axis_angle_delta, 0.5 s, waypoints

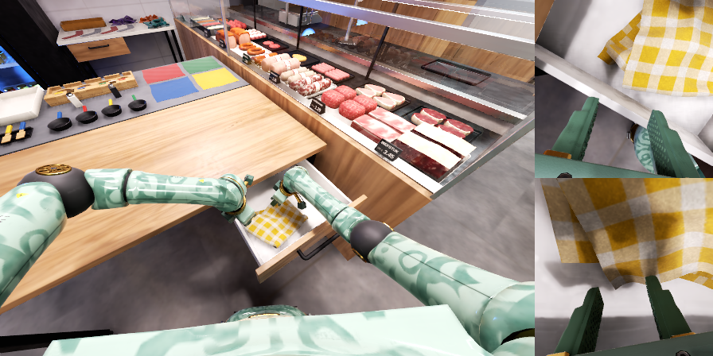R 556 -75 676, 19 27 -94, -76 65 4, 42. L 431 61 786, 18 -6 -98, -69 -72 -8, 48. Base. Head -4 52. Camera 148 -5 1351, 62 -4 -78, -7 -100 0

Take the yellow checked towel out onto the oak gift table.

right position: 0.1 0.2 -0.2; rotation: -0.85 -0.33 0.41 1.2
left position: 0.0 0.0 0.0; gripper: 4.9
base: 0.0 0.0 0.0
